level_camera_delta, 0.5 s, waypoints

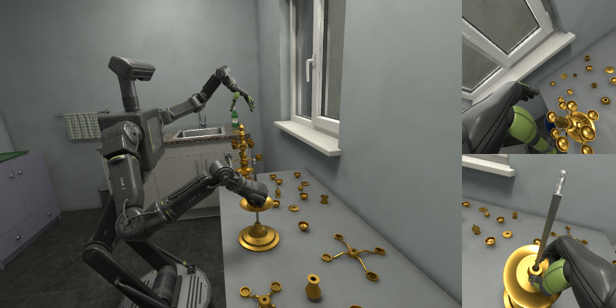R 61 413 749, 3 89 45, 100 -3 -2, 11, tips 17 28 124, 17 64 125, 6 45 62, -10 43 56, -22 41 51. L 50 123 1289, -9 100 -4, -99 -10 -8, 96, tips 15 12 123, 21 -106 124, 4 -106 125, -13 -107 122, -28 -104 102. Base. Camera 572, -2 28 96, 100 8 0

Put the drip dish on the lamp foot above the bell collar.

R499561499500500500489t502528489i503471487m500500500r500500500l500500500 L500500500500500500500 B500500500
